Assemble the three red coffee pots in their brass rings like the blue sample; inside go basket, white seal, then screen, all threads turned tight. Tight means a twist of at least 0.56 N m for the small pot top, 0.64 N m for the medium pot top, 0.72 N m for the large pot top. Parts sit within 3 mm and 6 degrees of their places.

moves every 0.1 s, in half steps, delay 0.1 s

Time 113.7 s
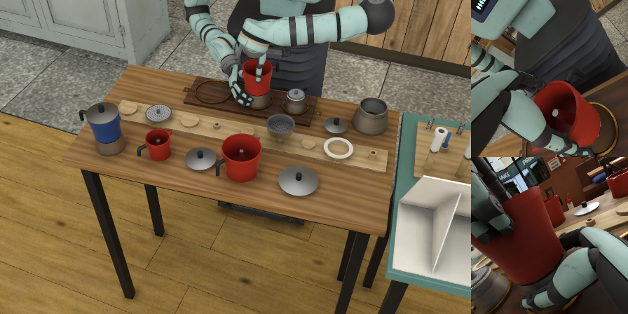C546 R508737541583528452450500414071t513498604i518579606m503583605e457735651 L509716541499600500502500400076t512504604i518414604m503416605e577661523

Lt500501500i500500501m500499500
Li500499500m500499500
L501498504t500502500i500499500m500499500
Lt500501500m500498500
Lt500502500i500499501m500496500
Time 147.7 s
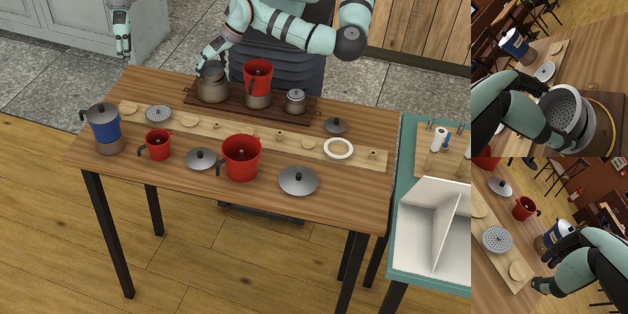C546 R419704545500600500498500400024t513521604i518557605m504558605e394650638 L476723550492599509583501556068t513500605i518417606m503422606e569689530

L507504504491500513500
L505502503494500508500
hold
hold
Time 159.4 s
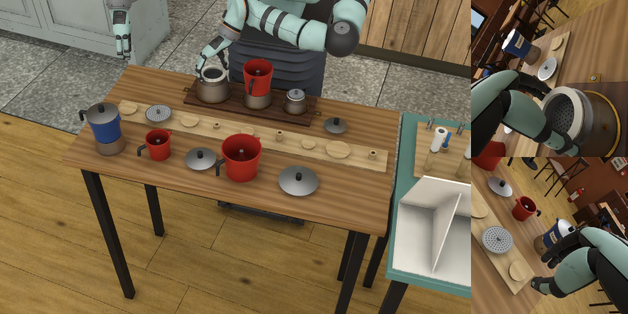C546 R419704545500600500498500400024t513521604i518557605m504558605e394650638 L476725550501600495583502556076t512507604i518418605m503419606e561683530

Lt500503499i500496500m500495500
Lt500505498i500492499m500491500
Lt500503499m500493499
hold
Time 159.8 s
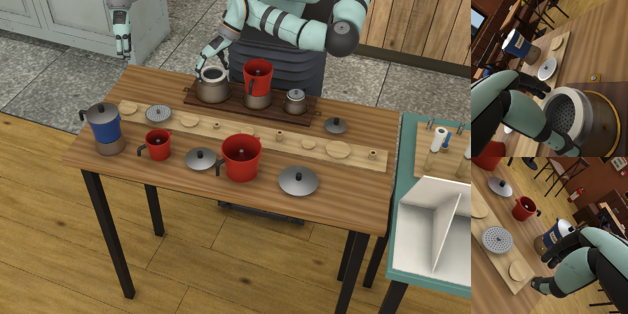C546 R419704545500600500498500400024t513521604i518557605m504558605e394650638 L476725550501600495583502556081t513511603i518411604m503411606e561683530

hold
R506500498498498501500
R520516482498492501500
R536532465501488502500
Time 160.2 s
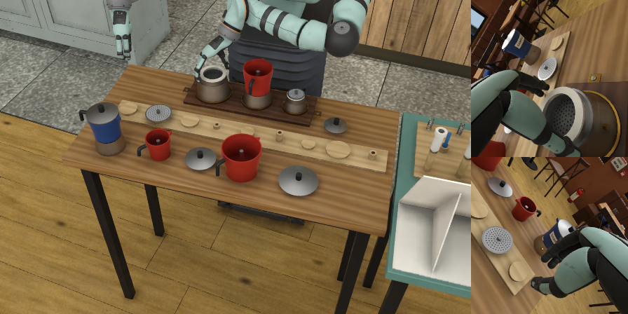C546 R420706543500600499501499400024t513521604i518558605m504558605e393654636 L476725550501600495583502556081t512512603i518410604m503410605e561683530

R548546449501482502500
R558556440500478500500 L502494499
R558558442498480501500 L502486501
R554556447498482501500 L504474501
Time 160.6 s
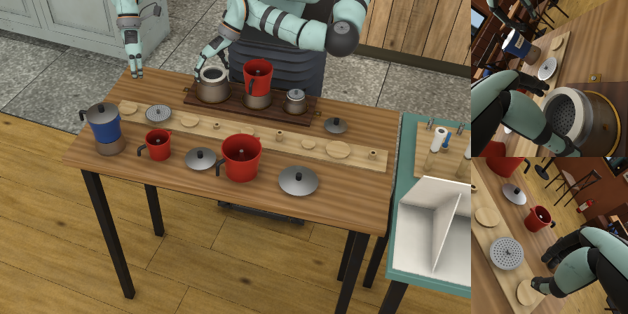C546 R431718531500600500515500401024t513521604i518558605m504558605e395673620 L476724550501600495583502556081t512512603i518410604m503410605e561682529

R541554461498484501500 L510452499
R528550475498486501500 L519434495
R516530489 L545430481502500499500
L570438470
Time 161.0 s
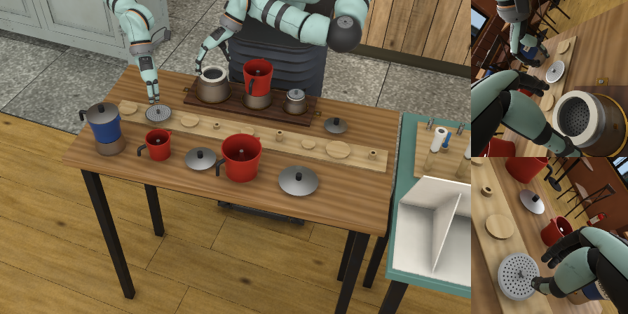C546 R437729525500600500525500403024t513521604i518558605m504558605e399683613 L481711547501600496583502556081t512511603i518410604m503410605e565674526

L589456460
L597472454
L599484453502500499500e617500502
L599490453e620504512
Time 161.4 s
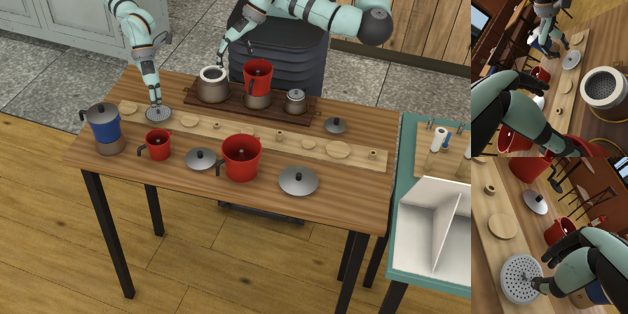C546 R438729524500600500525500403024t513521604i518558605m504558605e399683613 L501705538500600496583502556081t512511603i518410604m503410605e589671524

L601492453e621498522
L601492453
L601490453502500499500
L601492453
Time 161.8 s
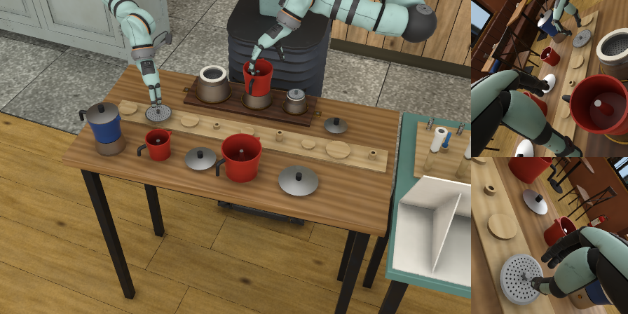C546 R438729525500600500525500403024t513521604i518558605m504558605e399683613 L520703528500600497583502556081t512511603i518410604m503410605e615669531

L601492453
L600490455501500498500
L600490455
L597490454502498499500
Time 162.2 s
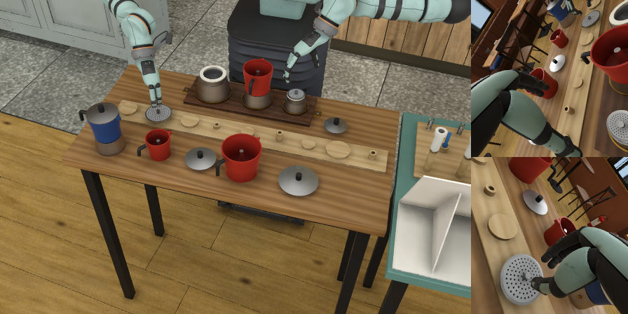C546 R438729525500600500525500403024t513521604i518558605m504558605e399683613 L542702518500600498583501556081t512511603i518410604m503410605e636661545

L597492454
L597492454
L594494457502500499500
L588500458
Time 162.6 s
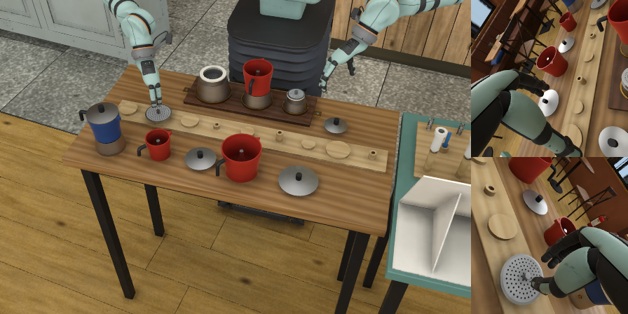C546 R438729525500600500524500403024t513521604i518558605m504558605e399683613 L566700506500600500583500556081t512511603i518410604m503410605e647652559

L573510465
L556518476
L530512487
L510502497
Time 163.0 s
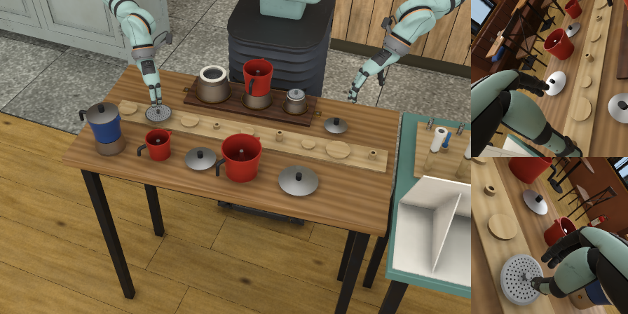C546 R438729524500600500524500403024t513521604i518558605m504558605e399683613 L578703500500600500583500556081t512511603i518410604m503410605e649649564

hold
hold
hold
hold
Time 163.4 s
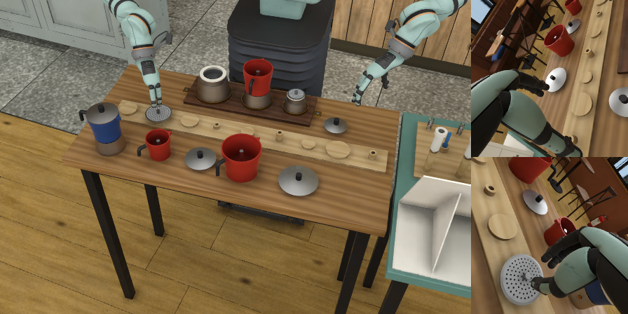C546 R438729525500600500524500403024t513521604i518558605m504558605e399683613 L578703500500600500583500556081t512511603i518410604m503410605e649649564

L499498502
L497498503
hold
hold
hold
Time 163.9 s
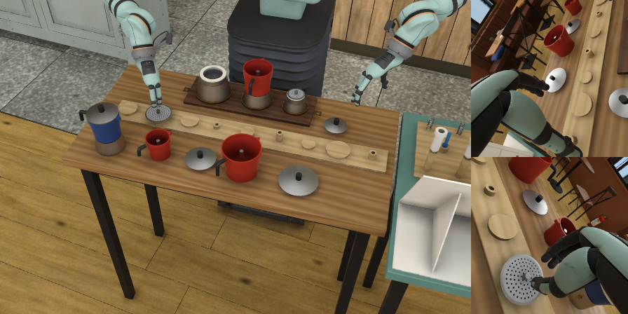C546 R438729524500600500524500403024t513521604i518558605m504558605e399683613 L578704500500600500583500556081t512511603i518410604m503410605e649649563

R501520502
R498540501
R498540501
R501532502500500500500
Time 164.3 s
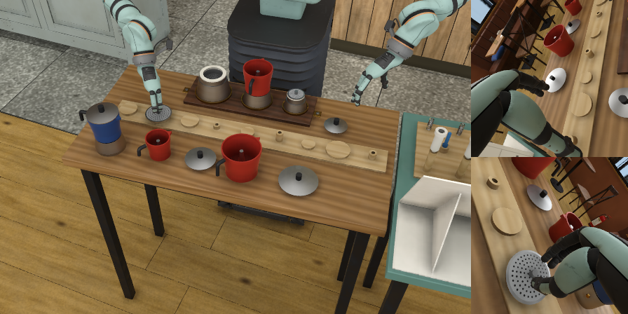C546 R438735524500600500525500403024t513521604i518558605m504558605e400687613 L578704500500600500583500556081t512511603i518410604m503410605e649649563

R501518502
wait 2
Rt500503500i500497500m500497500
Rt500505500i500495500m500495500
Ri500494500
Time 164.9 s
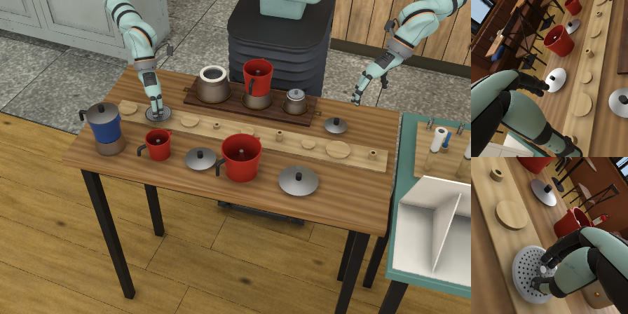C546 R438738524500600500525500403022t513522604i518556605m504556605e401688614 L578704500500600500583500556081t512511603i518410604m503410605e649649563

Rt500504500i500494500m500495500
Rt500504500i500494500m500495500
Ri500494500m500495500
Rt500504500i500494500m500495500
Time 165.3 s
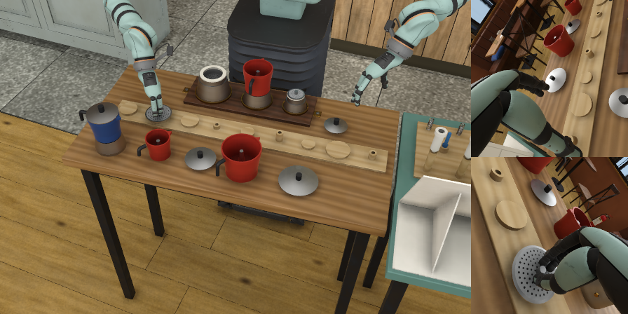C546 R438738524500600500525500403009t513528604i518548606m504549605e401688614 L578704500500600500583500556081t512511603i518410604m503410605e649649563

Rt500502500m500495500
Rt500499500i500499499m500495500
Rt500502500i500496499m500500499
Rt500507498i500493498m500500499
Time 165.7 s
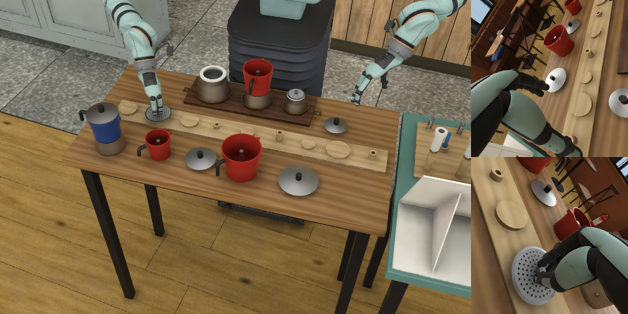C546 R438738524500600500525500403006t513527605i518547606m504544605e401688614 L578704500500600500583500556081t512511603i518410604m503410605e649649563

Rt501509498m500500499
R501494504500498500500i499493498
R504474505500494500500
R509452508500488500500
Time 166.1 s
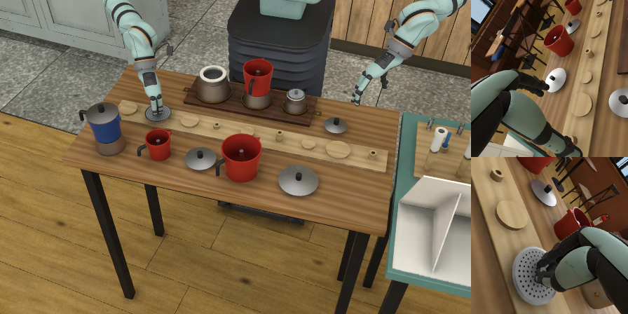C546 R438736525500600500527500404003t512530605i518546606m504545604e400687614 L578704500500600500583500556081t512511603i518410604m503410605e649649563

R526444518500478500500
R541444528500468500500
R552450535500462500500
R559456539501462498500
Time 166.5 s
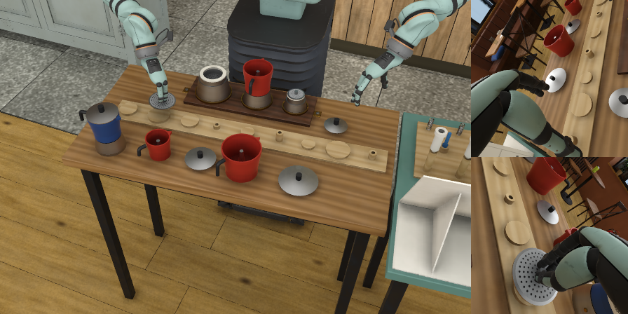C546 R444726529499600500544500410003t512530605i518546606m503545604e398680614 L578704500500600500583500556081t512511603i518410604m503410605e649649563

R562462543501462498500
R562464543500462500500
R564466542500462500500
R564470544501462498500
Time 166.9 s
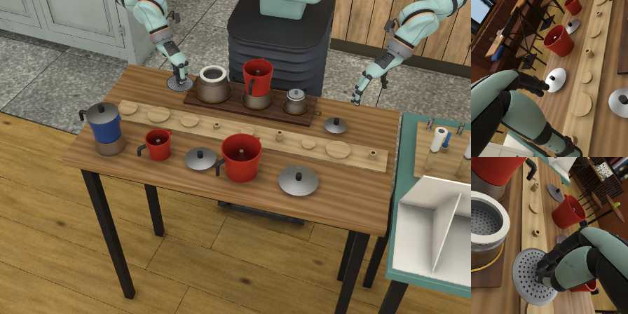C546 R460717539499600499570500428003t512530605i518546606m503545604e397677612 L578704500500600500583500556081t512511603i518410604m503410605e649649563

R566472544501462498500
R564476544502464499500t503506498
R557492540502466499500
R546506531501472498500e515526479
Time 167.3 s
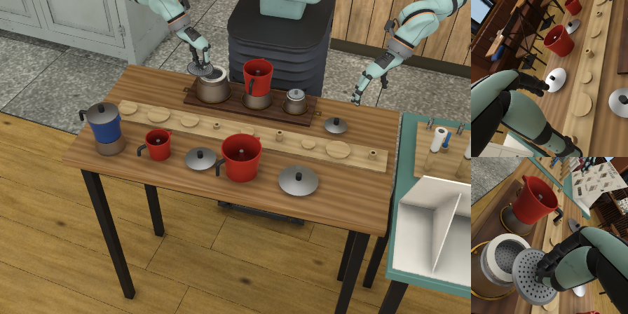C546 R473713548499600500587500450003t512529604i518546606m504545604e399677607 L578704500500600500583500556081t512511603i518410604m503410605e649649563

R526508518499484498500
R509502508500494500500
hold
hold
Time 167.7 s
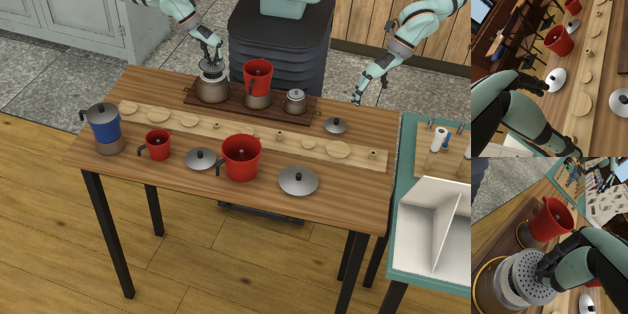C546 R477715550500600500590500457003t513529604i518546606m504545604e400680605 L578704500500600500583500556081t512511603i518410604m503410605e649649563

R499506502500500494500
R499516502501500487500
R497518503502500487500
R497518503503500489500 L499496504
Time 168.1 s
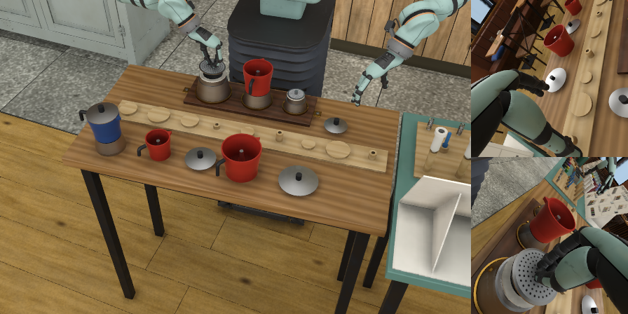C546 R477718550507600501590494457003t513529604i518546606m504545604e400683609 L578704500500600500583500556081t512511603i518410604m503410605e649649563

R499518502
R501516502499500498500
R501510502
hold
